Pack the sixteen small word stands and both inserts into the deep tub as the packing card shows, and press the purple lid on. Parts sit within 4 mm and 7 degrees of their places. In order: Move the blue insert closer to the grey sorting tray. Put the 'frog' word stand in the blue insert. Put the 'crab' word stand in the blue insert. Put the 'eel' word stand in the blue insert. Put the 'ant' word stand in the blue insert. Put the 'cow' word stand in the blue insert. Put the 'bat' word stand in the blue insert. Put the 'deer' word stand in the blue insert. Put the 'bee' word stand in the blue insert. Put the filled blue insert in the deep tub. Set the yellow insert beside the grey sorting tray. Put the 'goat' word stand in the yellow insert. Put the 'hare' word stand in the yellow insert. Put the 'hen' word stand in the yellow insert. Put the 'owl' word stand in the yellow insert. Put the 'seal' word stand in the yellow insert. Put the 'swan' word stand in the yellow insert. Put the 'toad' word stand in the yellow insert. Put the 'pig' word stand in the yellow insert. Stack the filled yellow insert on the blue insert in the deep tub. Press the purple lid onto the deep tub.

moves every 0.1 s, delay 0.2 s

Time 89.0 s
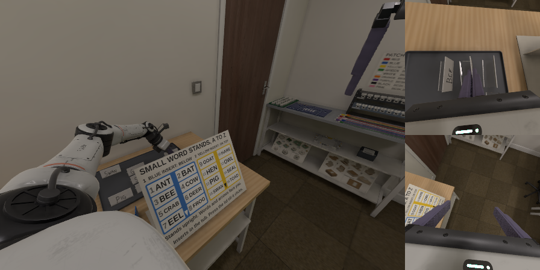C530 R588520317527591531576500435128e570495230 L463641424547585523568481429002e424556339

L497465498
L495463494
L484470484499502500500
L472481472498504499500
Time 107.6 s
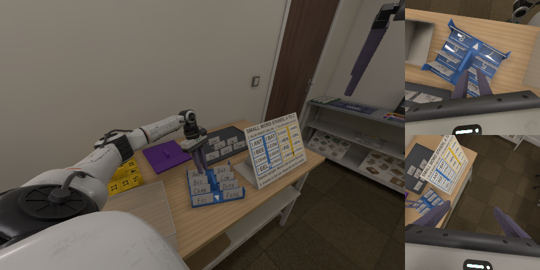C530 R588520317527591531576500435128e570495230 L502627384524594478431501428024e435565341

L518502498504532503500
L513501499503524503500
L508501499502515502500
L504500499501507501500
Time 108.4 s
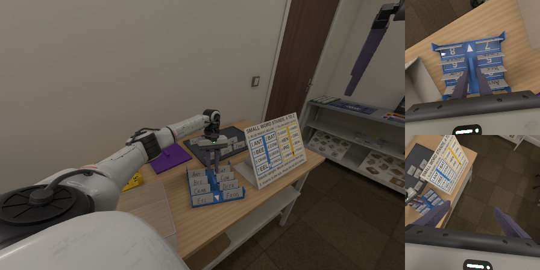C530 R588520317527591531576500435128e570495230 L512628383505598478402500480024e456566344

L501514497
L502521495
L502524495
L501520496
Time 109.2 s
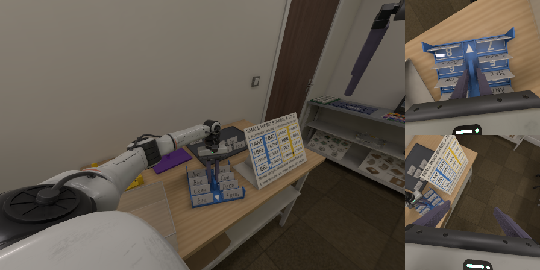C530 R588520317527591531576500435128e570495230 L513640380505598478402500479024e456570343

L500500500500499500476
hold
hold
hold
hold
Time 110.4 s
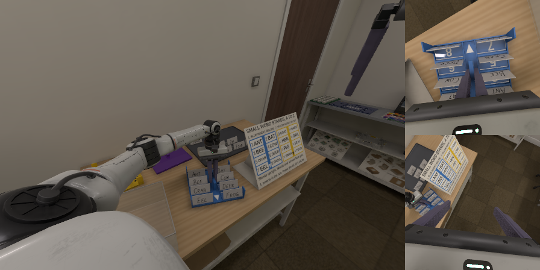C530 R588520317527591531576500435128e570495230 L513638380505598479402500478012e455569343

L492464485500499499500
L488464476499498499500
L485466469499498500500
L483468467499498500500
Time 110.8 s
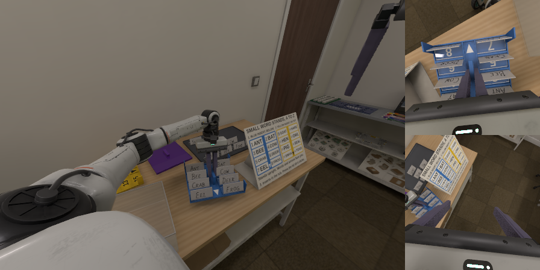C530 R588520317527591531576500435128e570495230 L510623374506598479403501477012e446565343

L481471467499497500500
L477473467498497500500
L473475468498497500500
L470478469499497500500
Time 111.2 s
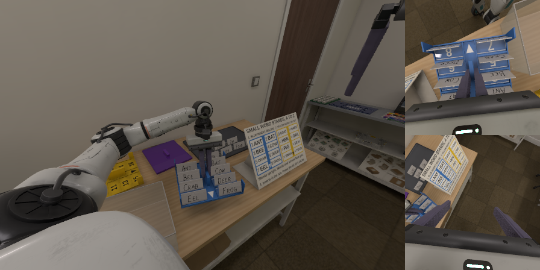C530 R588520317527591531576500435128e570495230 L501610359507598479404501473012e430559341

L466482472499497500500
L462484474499497500500
L459488477499497501500
L458491480499497501500
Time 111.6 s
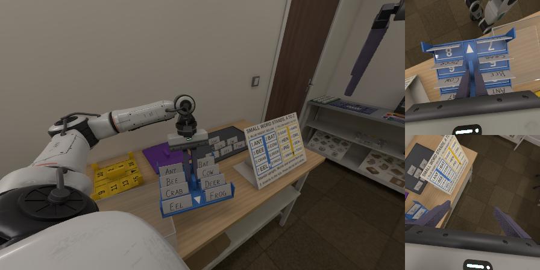C530 R588520317527591531576500435128e570495230 L486602347508598480405501468012e412545332

L457495483499496500500e468456461
L456497486499496500500e472462458
L461499489499497500500e480470463
L468500492499498501500
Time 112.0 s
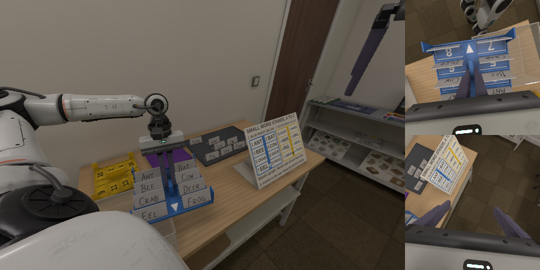C530 R588520317527591531576500435128e570495230 L468600339509597479407501463012e397526315

L478501496500499501500
L487500498500499501500
L494499499
L498499499
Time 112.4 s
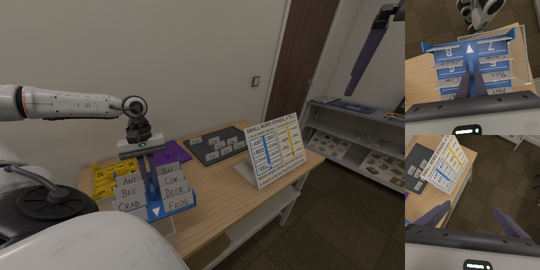C530 R588520317527591531576500435128e570495230 L458601336509597479408501461012e393520306

hold
hold
L496499497
L492500493
L488500489
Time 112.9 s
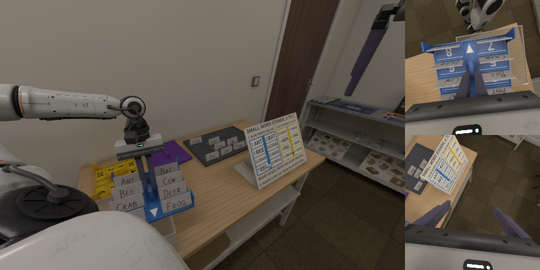C530 R588520317527591531576500435128e570495230 L457601336509597479408500461012e393519305

L485501485500499500500
L483501483
L483501483500499500500
L483501484
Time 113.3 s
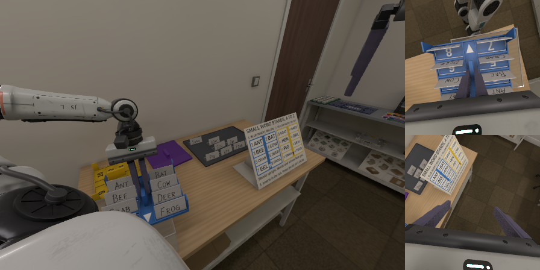C530 R588520317527591531576500435128e570495230 L451603330509597479408500460012e390515295

L484502485
L487505487
L490509491
L495514496500499500500
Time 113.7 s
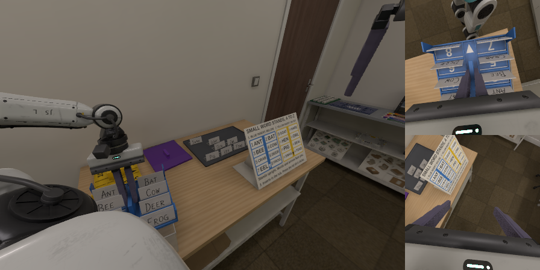C530 R588520317527591531576500435128e570495230 L444604324509597480409500459012e388513287

L498517498
L500513499
L500507500
L500503500
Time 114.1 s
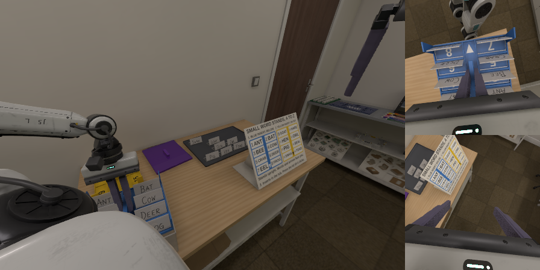C530 R588520317527591531576500435128e570495230 L442610322510597480409501459012e388513286

L500500500
hold
hold
hold
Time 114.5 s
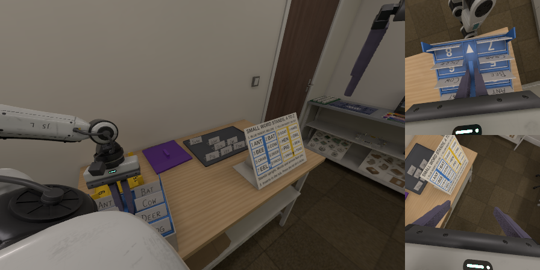C530 R588520317527591531576500435128e570495230 L442613322510597480409500459012e388513287

L500502500
L500507500
L500513500500501501500
L500518500
L500520500
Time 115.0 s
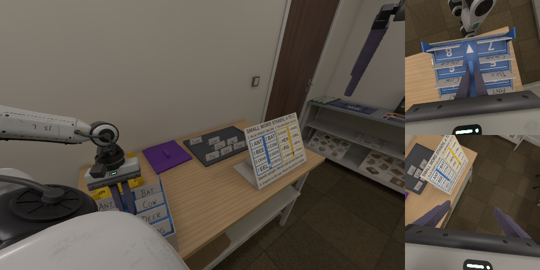C530 R588520317527591531576500435128e570495230 L442615322509597480409500459012e388513288

L500519500
L500519500
L500520500e500509510
L500520500
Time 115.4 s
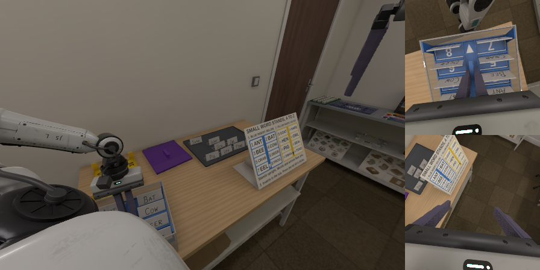C530 R588520317527591531576500435128e570495230 L442626322509598480409500459012e389516296

L500519500
L500517500
L500515500
L500511500
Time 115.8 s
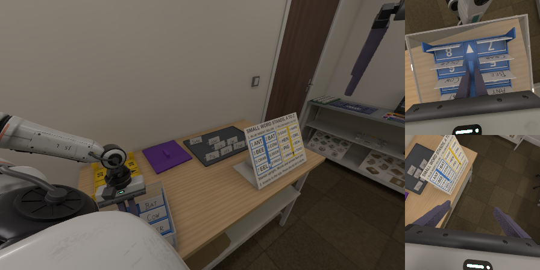C530 R588520317527591531576500435128e570495230 L442635322509598480409500459012e390520301

L500507500501500500514
L500503499501500500512
hold
hold
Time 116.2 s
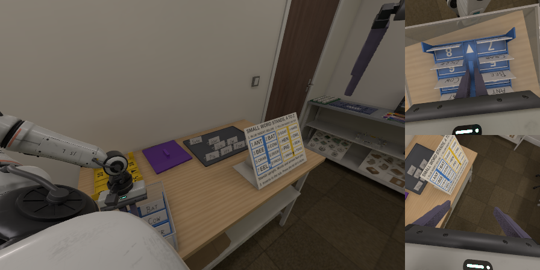C530 R588520317527591531576500435128e570495230 L442639322509598481409500459024e391521304

hold
hold
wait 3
L499487503
L498471506
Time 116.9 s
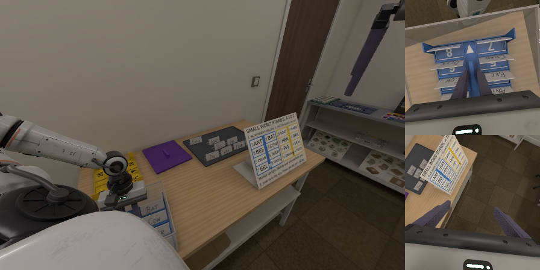C530 R588520317527591531576500435128e570495230 L442639322509598481409500459024e391521303

L496456509
L495447510499500500512e493490472
L494452511499498500500
L491464514500495501500
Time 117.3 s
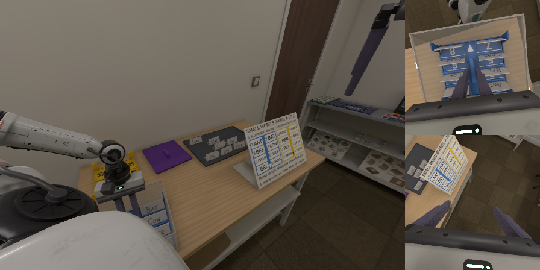C530 R588520317527591531576500435128e570495230 L441627324509598481409500459024e390517297

L482481526500485504500
L472496539500474506500
L467507546501468507500
L465513547502466507500
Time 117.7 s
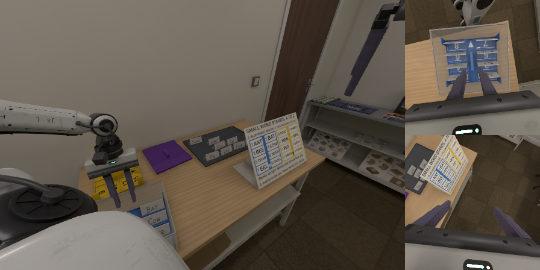C530 R588520317527591531576500435128e570495230 L436611332508598482414498449036e388514290

L464515548502464507500
L464516548502464507500
L464516548503464507500
L464516549504464506500e507517525
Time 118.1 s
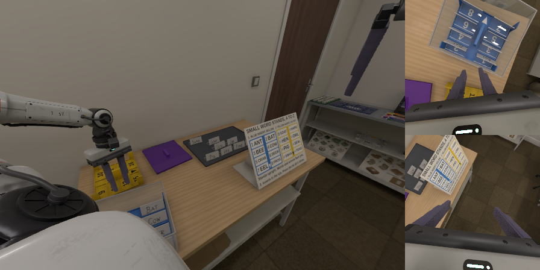C530 R588520317527591531576500435128e570495230 L419616355506599487457491410036e392517302

L464516549504464505500e508522526
L464516548504464505500
L465516546504465505500
L467514544504468504500
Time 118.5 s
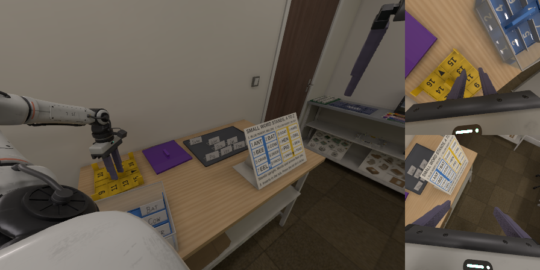C530 R588520317527591531576500435128e570495230 L405622374504600493504493400036e395523311

L475510533504476503500
L485507520503485502500
L493504510502493502500
hold
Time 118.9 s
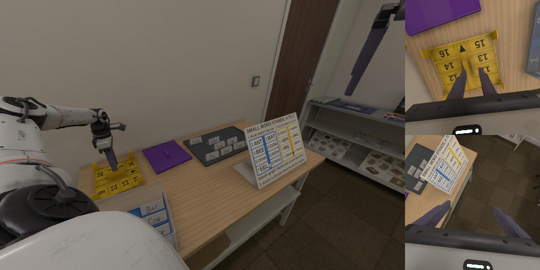C530 R588520317527591531576500435128e570495230 L392628391502600498549497413036e401535322

L499500501
hold
L499501500
L499506500
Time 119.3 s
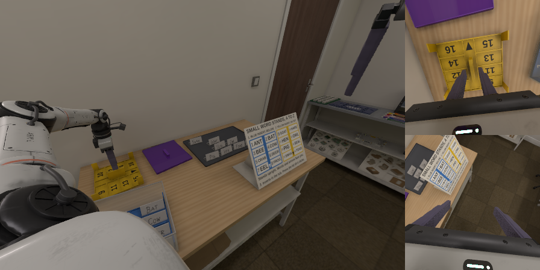C530 R588520317527591531576500435128e570495230 L390629394500600500554500416036e402537324

L498513501500499500500
L498520501
L499524500
L499519500
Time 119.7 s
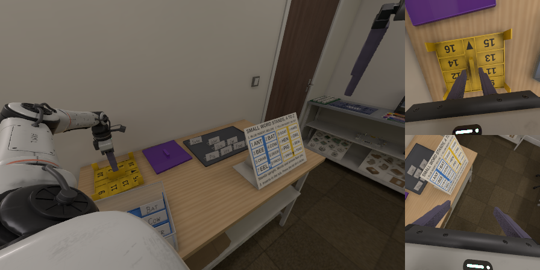C530 R588520317527591531576500435128e570495230 L389633394500600500555500417036e403538325

L499512500
L500506500
hold
hold
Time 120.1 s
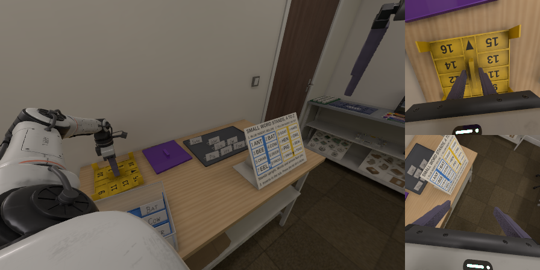C530 R588520317527591531576500435128e570495230 L389640394500600500555500417036e405542327

L500500500501500500464
hold
hold
hold
hold
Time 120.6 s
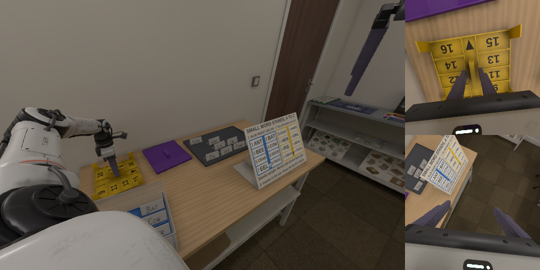C530 R588520317527591531576500435128e570495230 L389640394500600501555501417019e405542327

hold
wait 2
L501492500
L501484500
L501478501500501500500
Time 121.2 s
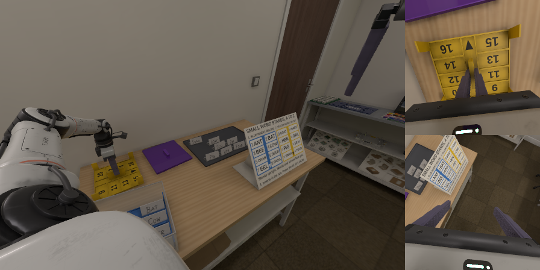C530 R588520317527591531576500435128e570495230 L389640394500600500555500417012e405542327

L506475503500503500500
L519477508500510500500
L531481513500516500500
L541487517499520500500
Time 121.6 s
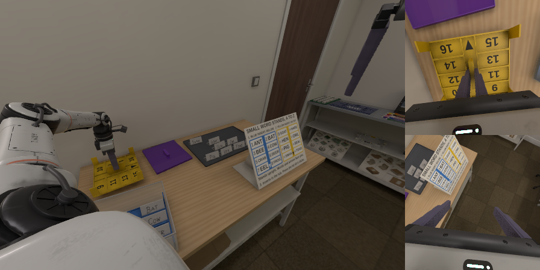C530 R588520317527591531576500435128e570495230 L393629396500600501549501413012e403537325

L545491519500523500500
L547493520500524500500
L547492520500523499500
L547493520500523499500
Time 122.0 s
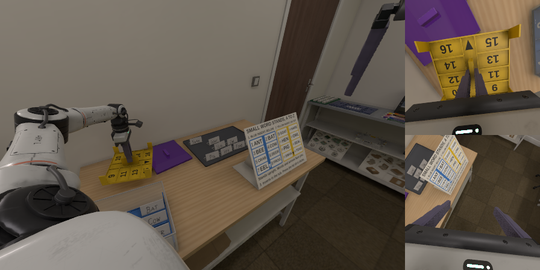C530 R588520317527591531576500435128e570495230 L412625404499600500516500401012e409544330

L546493519501524500500
L546493517501524500500e530510518
L546494514500523500500
L546494510500523500500
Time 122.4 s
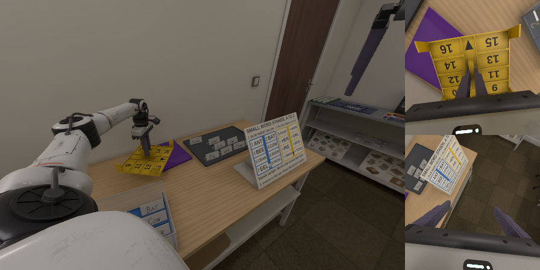C530 R588520317527591531576500435128e570495230 L430622411500600500484500401012e418550336

L545496506500524500500
L543497500500524500500
L543498495500523499500
L542498489500523499500
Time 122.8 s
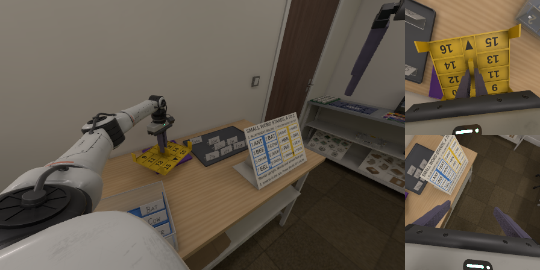C530 R588520317527591531576500435128e570495230 L450620415499600500449499414012e431553342

L542499484500524500500
L541501479500524500500
L540502475499524499500
L538502471499523499500
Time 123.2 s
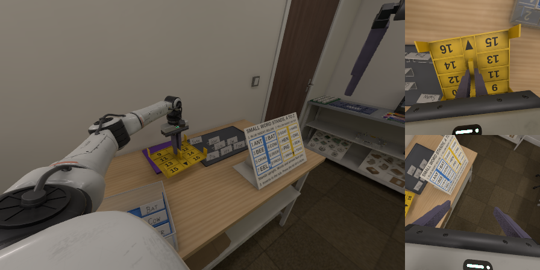C530 R588520317527591531576500435128e570495230 L469620410499600500421500438012e434554343

L539502469499523500500
L539503468500524500500
L539503467500524499500
L538502467499523499500
